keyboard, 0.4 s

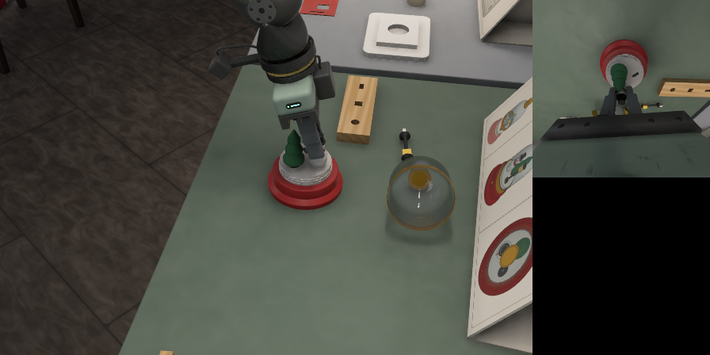R 53 550 675, 26 97 -1, 6 0 100, 18. Camera 633, -2 67 74, 100 2 0

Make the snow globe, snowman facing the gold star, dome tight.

> w1 e12 x18
